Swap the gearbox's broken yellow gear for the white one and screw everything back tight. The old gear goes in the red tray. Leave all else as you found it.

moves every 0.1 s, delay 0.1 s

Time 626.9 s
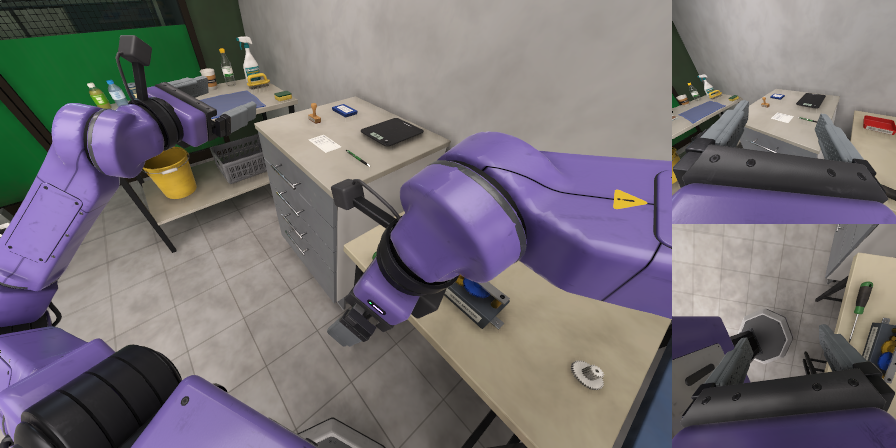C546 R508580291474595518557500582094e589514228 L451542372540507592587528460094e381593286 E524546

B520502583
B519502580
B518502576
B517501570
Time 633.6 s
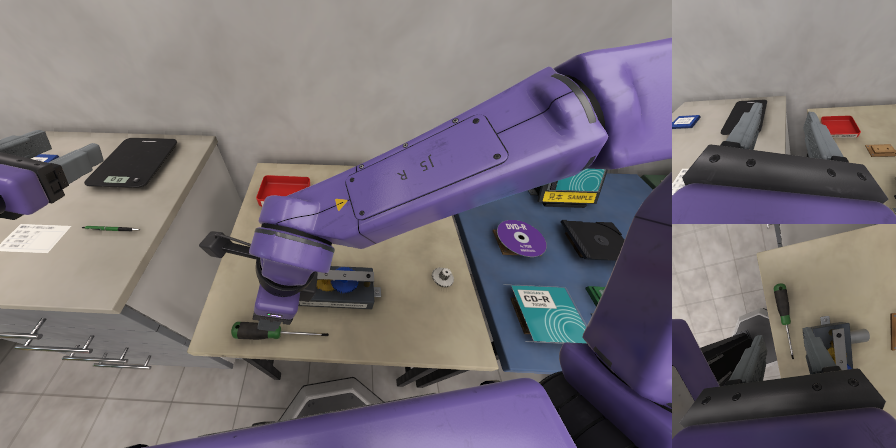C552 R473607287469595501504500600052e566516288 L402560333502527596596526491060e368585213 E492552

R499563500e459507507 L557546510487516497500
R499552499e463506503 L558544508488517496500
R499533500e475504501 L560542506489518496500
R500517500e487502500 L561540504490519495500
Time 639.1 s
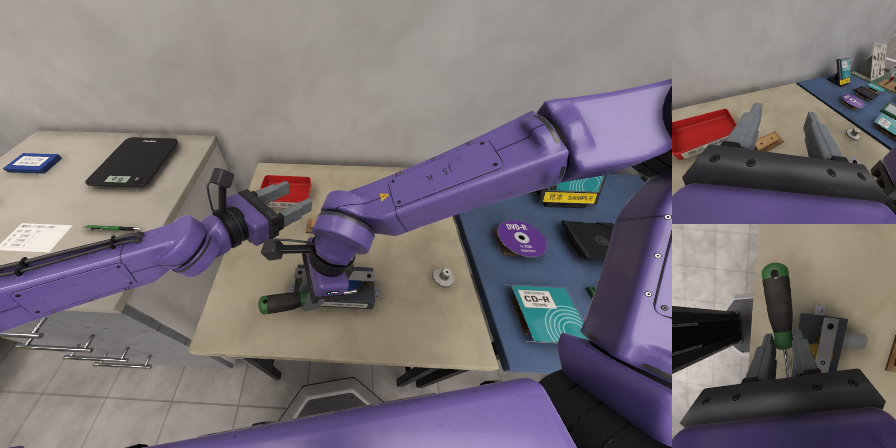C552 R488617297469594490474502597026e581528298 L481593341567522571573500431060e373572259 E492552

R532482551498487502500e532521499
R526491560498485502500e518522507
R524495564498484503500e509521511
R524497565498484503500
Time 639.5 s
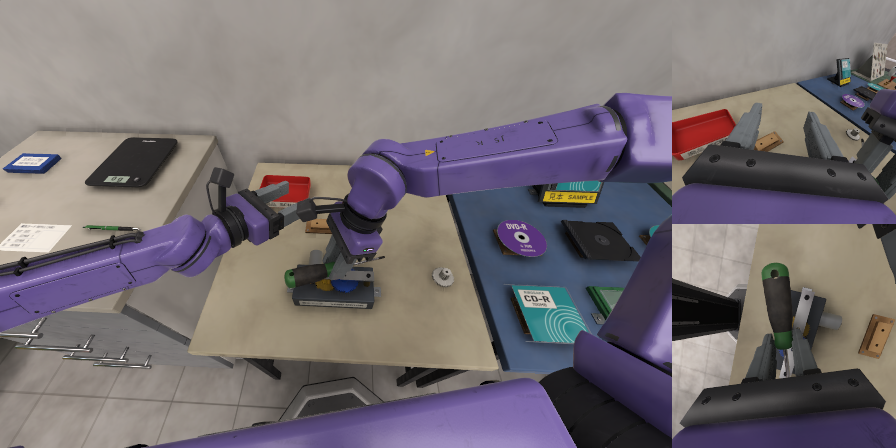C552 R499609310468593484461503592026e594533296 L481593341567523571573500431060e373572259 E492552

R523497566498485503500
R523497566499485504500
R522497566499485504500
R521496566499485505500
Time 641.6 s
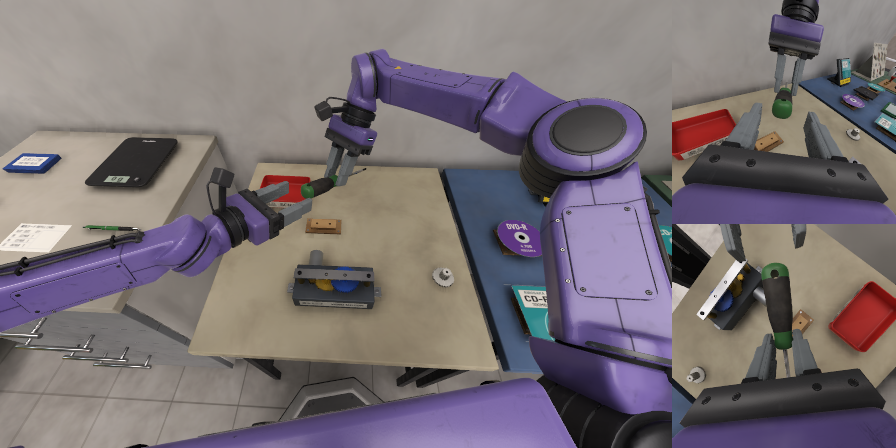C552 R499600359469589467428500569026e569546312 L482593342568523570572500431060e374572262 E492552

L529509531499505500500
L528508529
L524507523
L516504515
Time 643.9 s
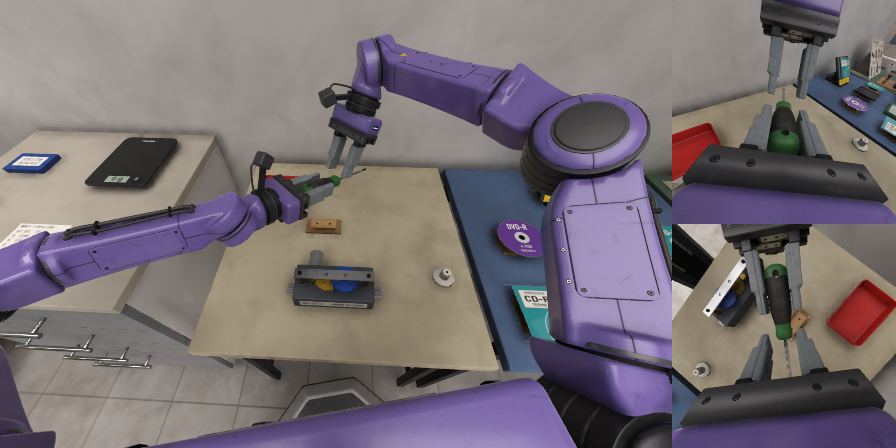C552 R503593362469590468430501572020e569543311 L494597354571523566568499427035e384573275 E492552

R527490496499519491500
R525500491499521491500 L502498491498500501500
R524505489500522491500 L503495476496499504500
R524507489500522491500 L505492458493497507500
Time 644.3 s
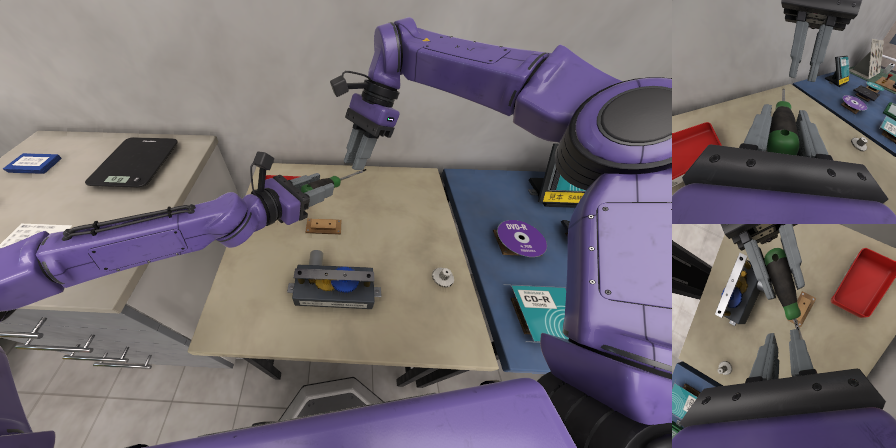C552 R511591361471592473446507584020e574539308 L494597353571524566568499427035e384573275 E492552

R524506488500522491500 L507490443490496510500
R524507488500523491500 L509488435490496514500
R524507488500523492500 L511487433492498520500
R524507489501523493500 L512486438497505530500
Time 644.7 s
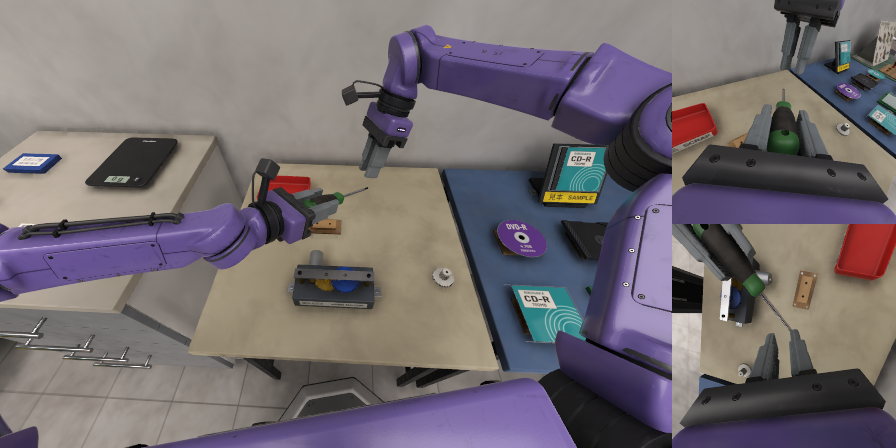C552 R519593357475595481473512596020e585535302 L497593333563541566572501430035e384556271 E492552

R524507489501523493500 L513484447504516542500e532422487
R524507489501523493500 L514482460510527550500e538425484
R524507488501523493500e519492481 L514482472513536553500e540438487
R523507488501523494500e519492480 L514482481513543552500
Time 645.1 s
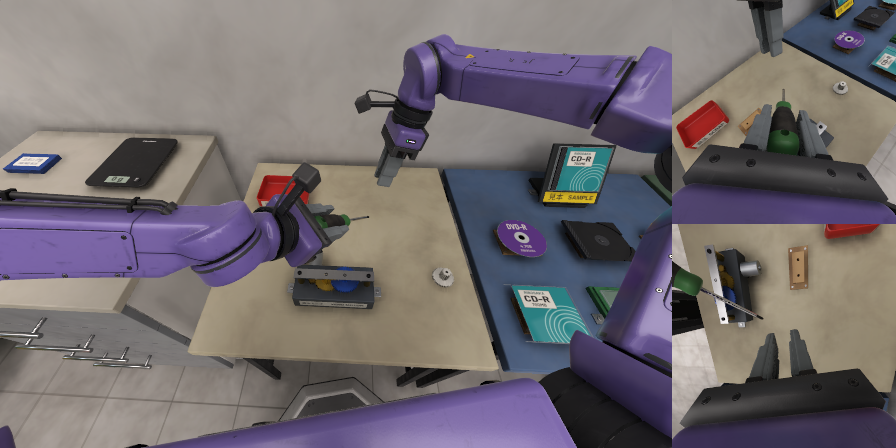C552 R526595354478597488496512599020e591533298 L500588320552562558551532420035e391538269 E492552

R523507489502523495500 L515482486511547549500
R523507489502524495500 L516483489509551546500
R524507489502524496500 L517485490507554543500
R524507489502524496500 L518487491505557541500
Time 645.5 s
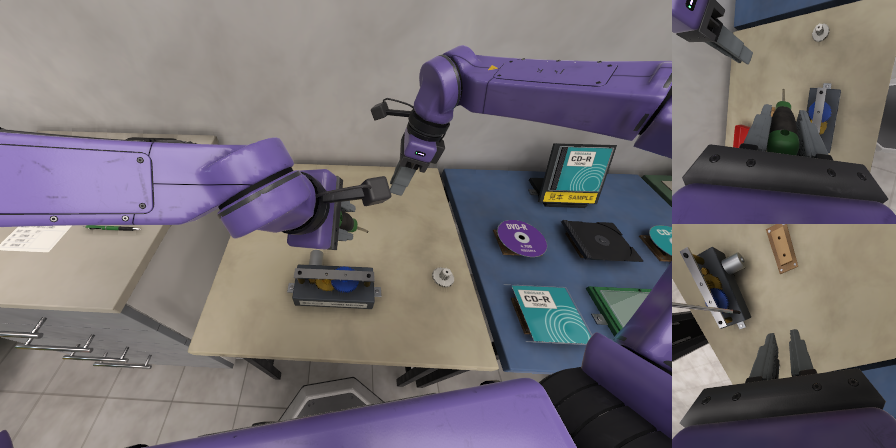C552 R534598350481598495523509597020e598531291 L505583315538582543482552417035e404525267 E492552

R524507489502523496500 L518489492503559538500
R523507489503523497500 L518492492500561535500
R524507489503524497500 L518494493497563531500
R524507489503524498500 L519496494494564528500
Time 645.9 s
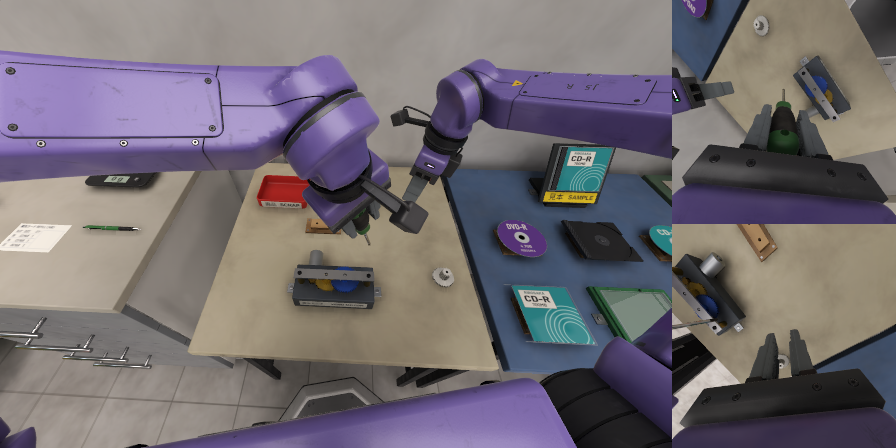C552 R541600347485599503548505587020e604531285 L511580313522594525418532453035e417521273 E492552

R524507488503524498500 L519497495491565525500
R524507488503524498500e522511481 L518503495490559521500
R524506488503524499500e525518482 L514511496491548515500
R524506489504524499500e527525483 L510514497493533509500
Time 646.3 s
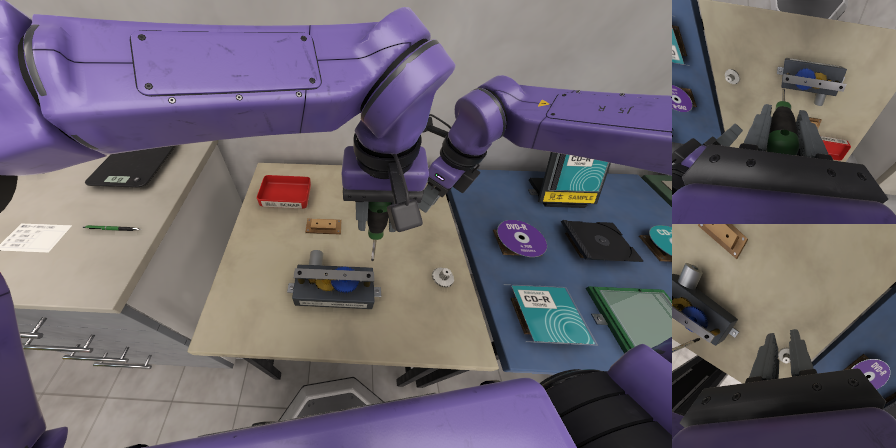C552 R549602343488599510570501571020e611533277 L517579311505600505402504517035e433523278 E492552

R523506489504523500500e527530483 L504511498496519504500
R522507489504523500500e526534484 L501505499
R523506489504523500500e526538483
R523507488505524501500e525545483
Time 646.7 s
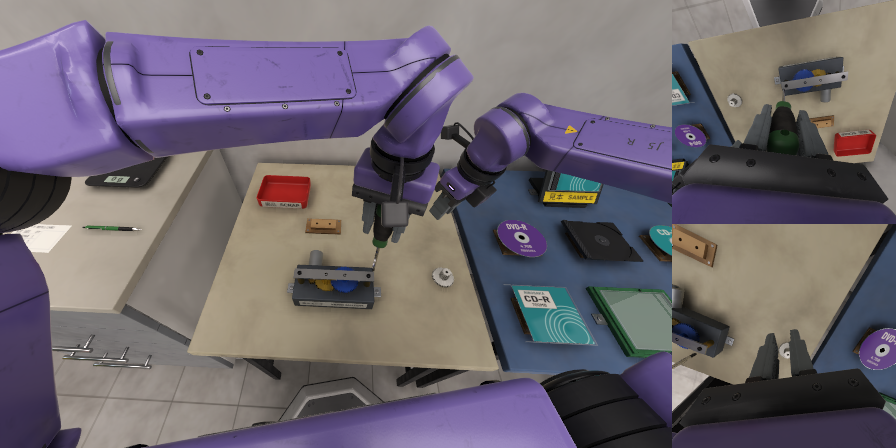C552 R557605339492598517586499550020e620542272 L519583310500600500408500538035e440525281 E492552

R524506489505524501500e524551483
R523507489505524502500e521558484
R523507489505523502500
R521506489505521502500
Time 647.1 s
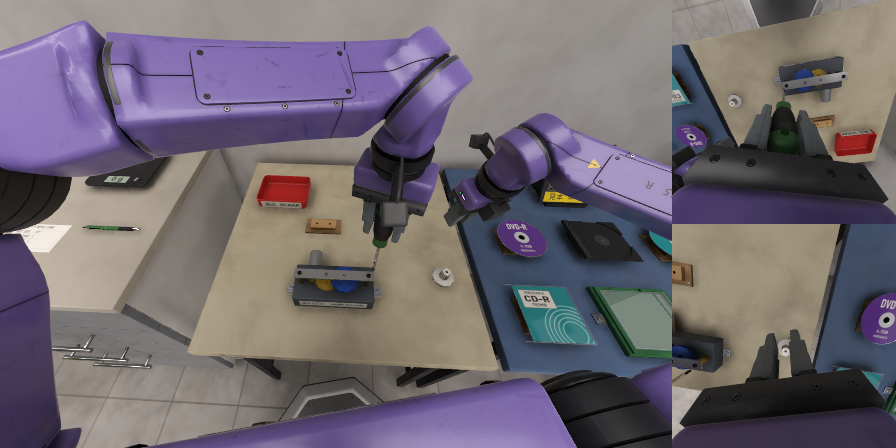C552 R565607336495597525597498525020e628558266 L519583310500600500408500539035e440525281 E492552

R518505491504518502500
R514504493503514502500e502537490
Re501519493
hold
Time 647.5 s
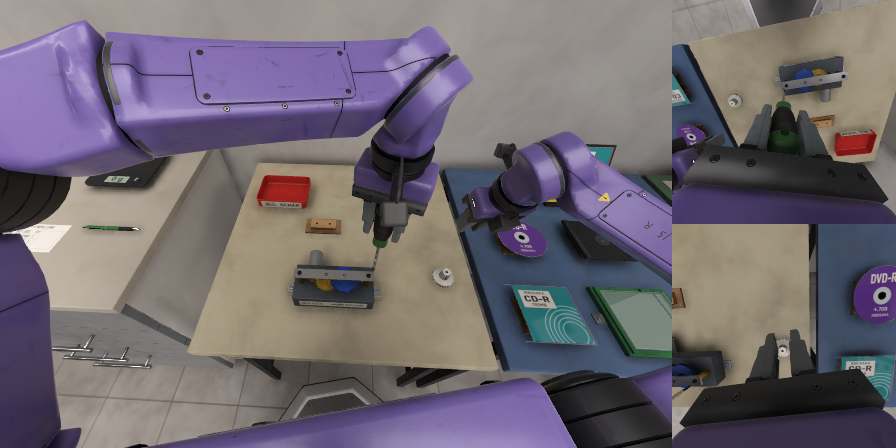C552 R570608333497595530600501506020e631578262 L519583310500600500408500539035e440525281 E492552

R501500499500501499500
hold
hold
L498502499500502500500
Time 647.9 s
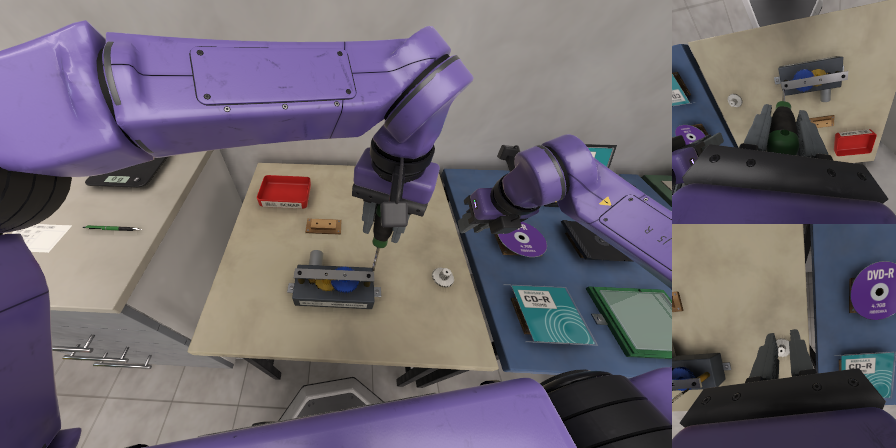C552 R571608333499595530600500504020e631579261 L519583310500600500408500539035e440525281 E492552

L496504498501504500500
L494506498501506500500
L494507498501507500500
L495507499
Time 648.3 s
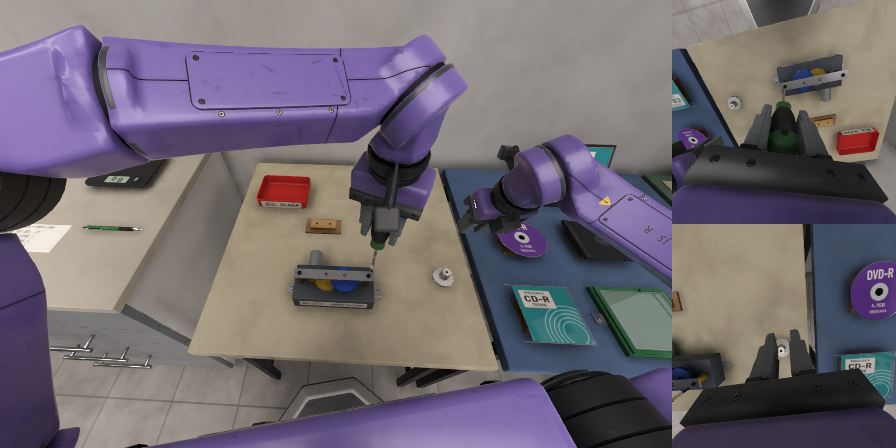C552 R571608333499595530600500504020e631579261 L517584310500600501410500543035e439525281 E492552

L497508499
L499507499
L500507499
L500506499
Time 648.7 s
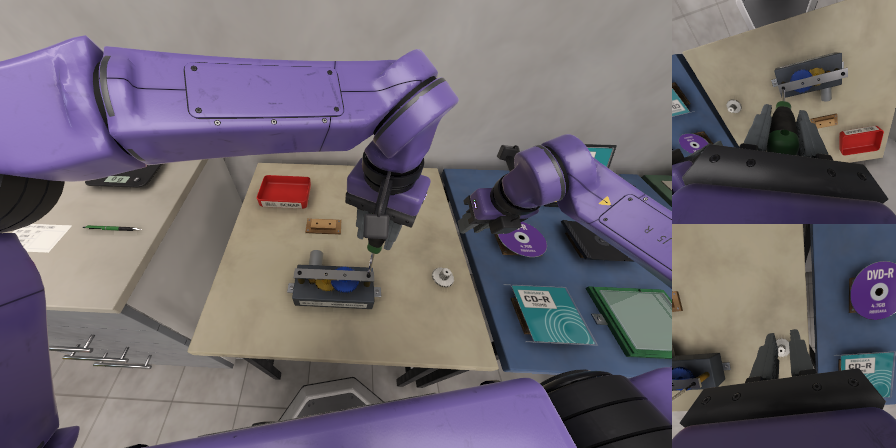C552 R571608333499595530600500504020e631579261 L517587310500600501411500546035e437526282 E492552

L500506500500496500500
L500504500500477500500e502498498
L502504499499455500500e504496496
L503504500499437500500e507494494
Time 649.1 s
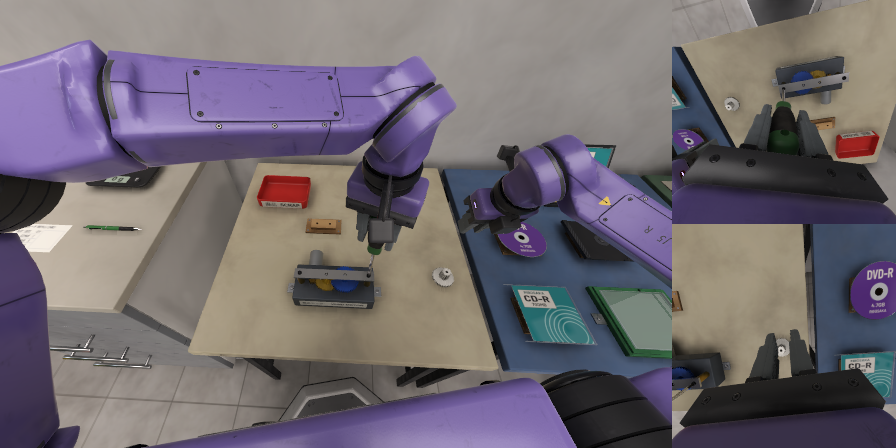C552 R571608333499595530600500504020e631579262 L517587310501600501404501527035e438525282 E492552

L504504500499429500500e508494494
L503503500500427500500e508493493
L503503501500426500500
L502503502500426500500
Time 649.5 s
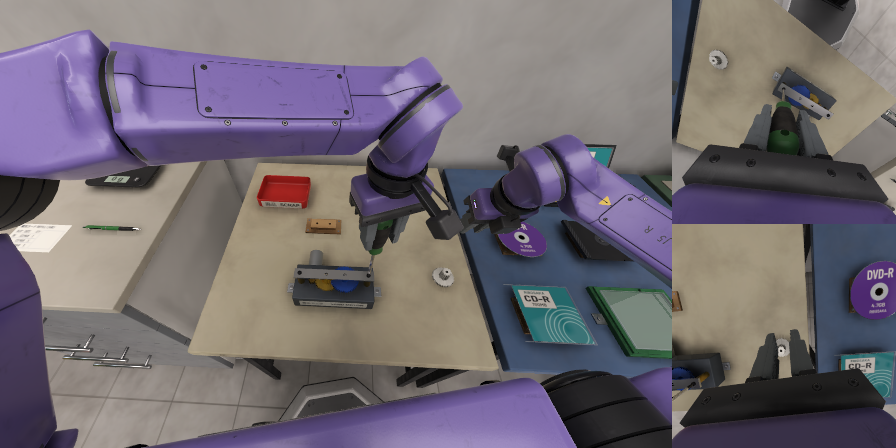C552 R571608333499595530600500504020e631579262 L518588310500600501413501450035e440523279 E492552

L502503503499426500500e510493493
L502503503499426500500
L501503503500426500500
L500503503500425501500
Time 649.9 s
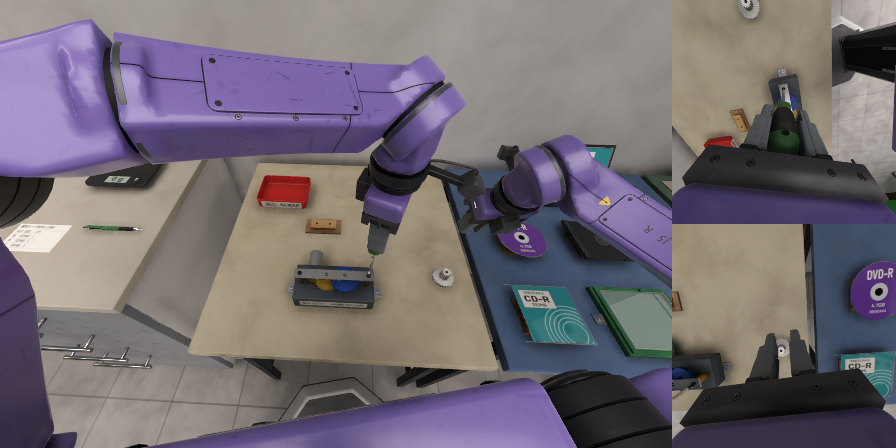C552 R571609333499595530600500504020e631579262 L519588311500600501468501405035e442522278 E492552

L500503503500425501500e510493490
L499503503499425500500
L498503503499426500500e510491487
L498503503500426500500
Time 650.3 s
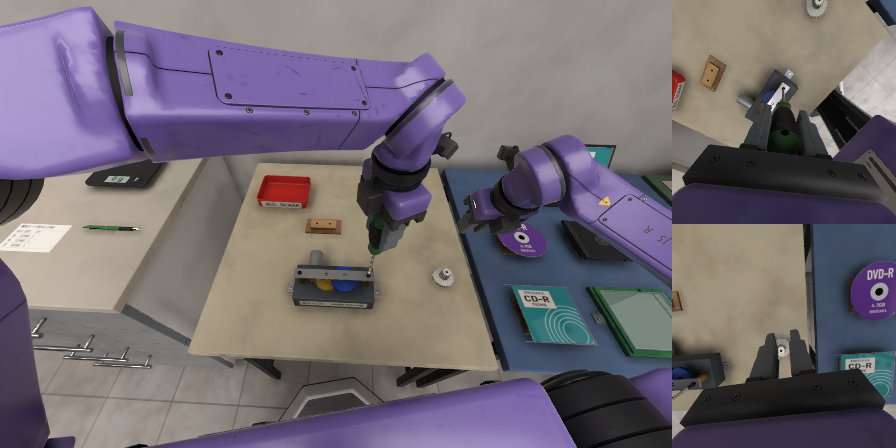C552 R571609333499595530600500504020e631579262 L519588312499600500548501412035e445519275 E492552

L497503502500426501500
L497503502500426501500
L496503501500426501500
L496502500500426501500e505494490
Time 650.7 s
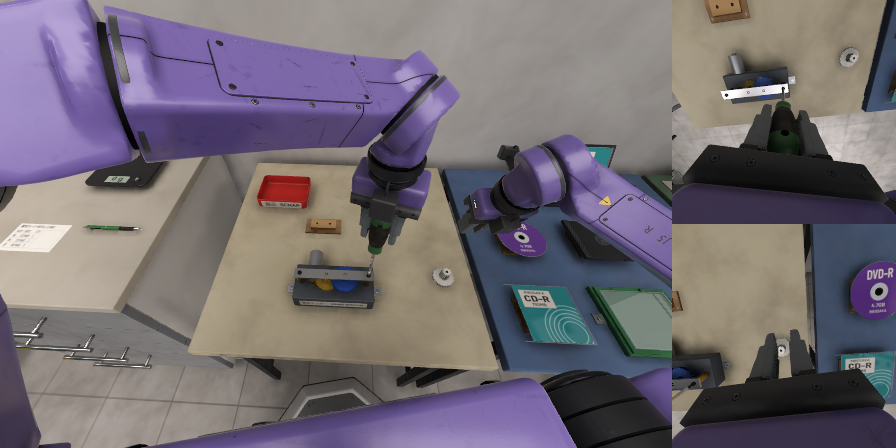C552 R571608333499595530600500504020e631579262 L518587313500600499597500476035e448516271 E492552

L496502500500426501500e500497496
L496502499499426501500e499498497
L496502499499425500500e497498498
L496502498499425500500e497498498
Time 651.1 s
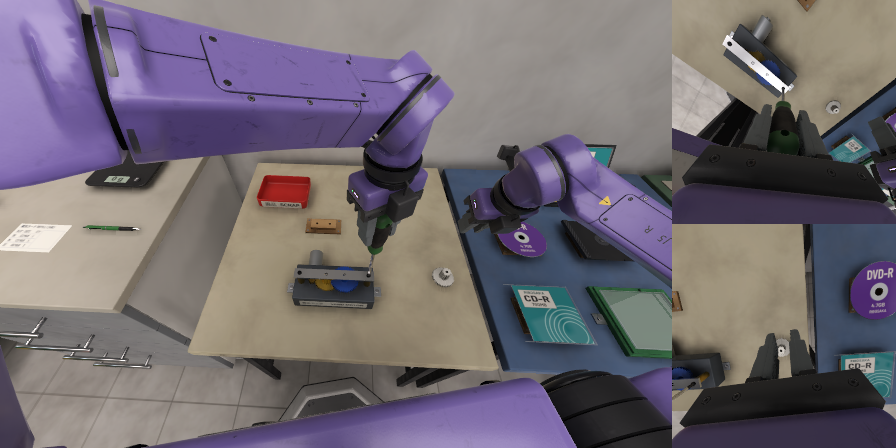C552 R571608333499595530600500504020e631579262 L517587312501600499577500563035e448514268 E492552

L497502497499425500500e497498498
L498502496499426501500e498499499
L499502496499426501500e499499499
L500502496499426501500e501498497
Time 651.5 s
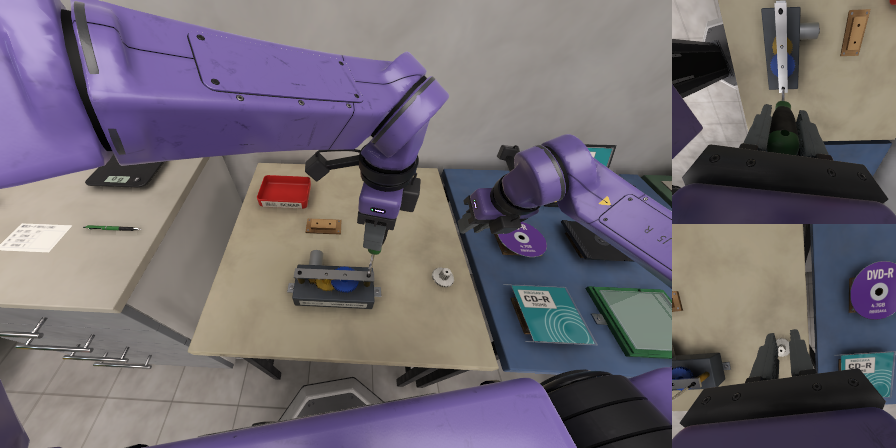C552 R571608333499595530600500504020e631579262 L516588312501600500516500599035e447514267 E492552

L500502496499430500500e505496492
L500502497499449500500
L500502497499471500500
hold
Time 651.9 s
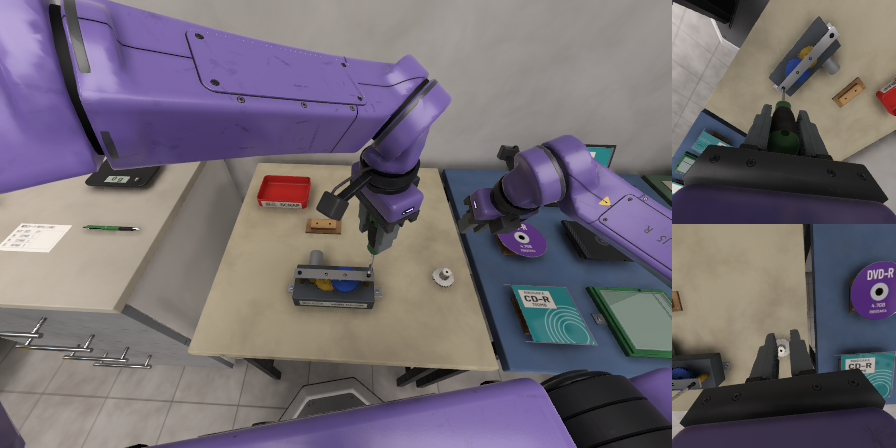C552 R571608333499595530600500504020e631579262 L516587311501600501448500585035e448513265 E492552

hold
hold
hold
L500495500
L500488502499502500500
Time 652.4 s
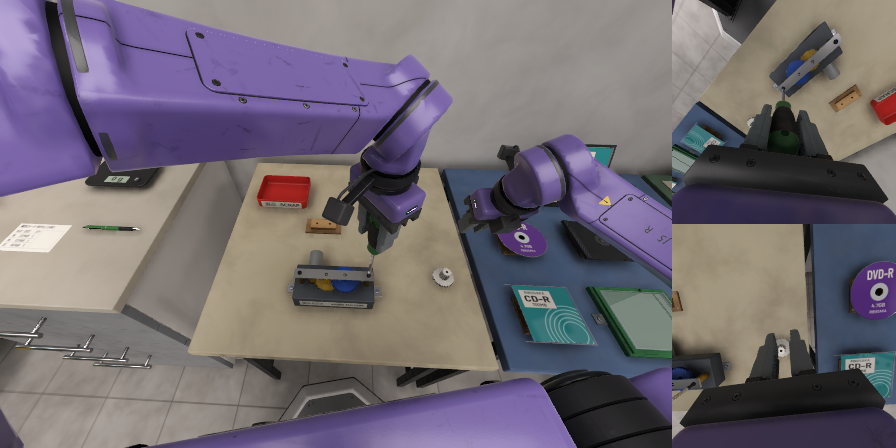C552 R571608333499595530600500504020e631579262 L516587311501600501443500582035e448512264 E492552

L497481503499515500500
L493479503500530500500
L488484502501548500500
L485491502501560500500
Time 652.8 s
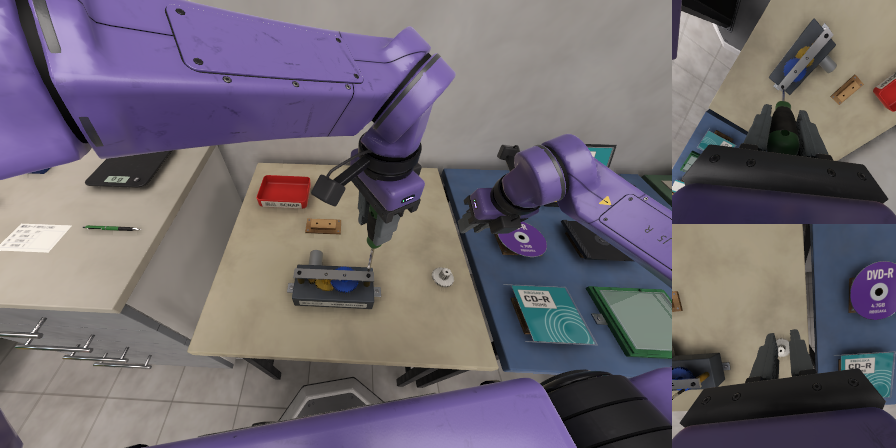C552 R571608333499595530600500504020e631579262 L515582311501600500460500592035e447512265 E492552

L483496503501567500500
L484498503501569500500
L485499503501570500500e479508511
L485499503501570501500e481507509
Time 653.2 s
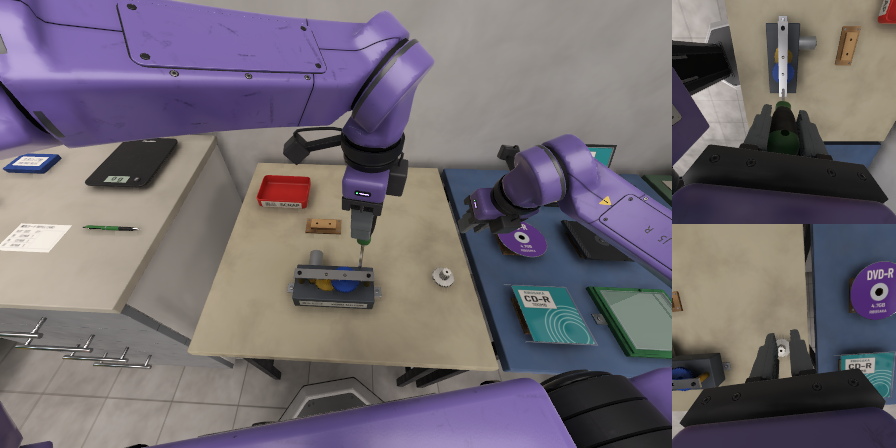C552 R571608333499595530600500504020e631579261 L509580312502600500541499591035e437515270 E492552

L485499503501570501500e482507508
L485499502501570501500e482508509
L486499502501570500500e482509508
L486499501501570500500e482509507
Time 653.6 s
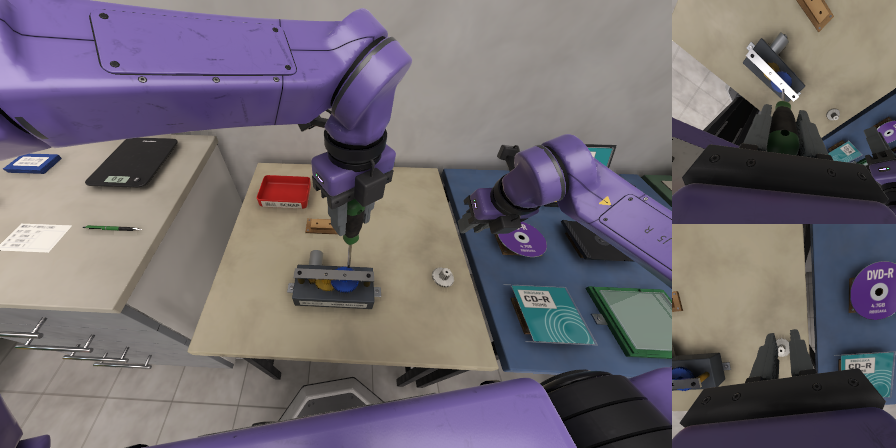C552 R571608333499595530600500504020e631579262 L505580313501600500590499544035e432517272 E492552

L487499501501570500500e483508506
L487499500501571500500e484507506
L486499500500571501500
L486499499500571501500
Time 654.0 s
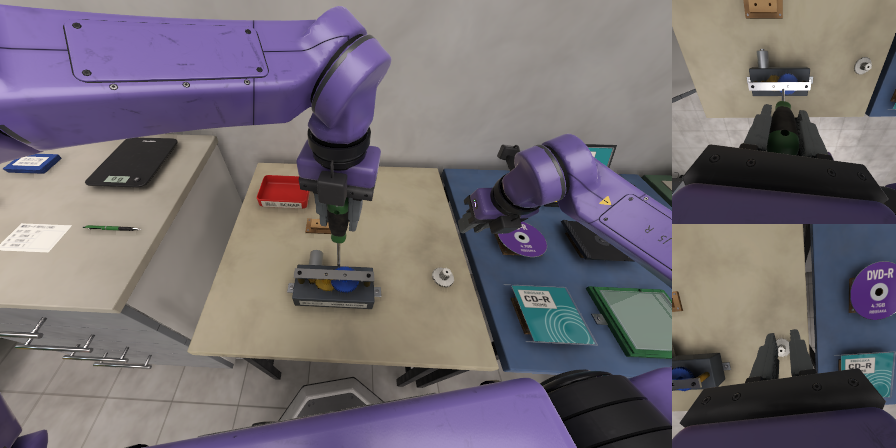C552 R571608333499595530600500504020e631579262 L501580313501600500595499467035e427520274 E492552

L486499499501570501500
L486499498501570500500
L485498498500570500500
L484498497500571500500
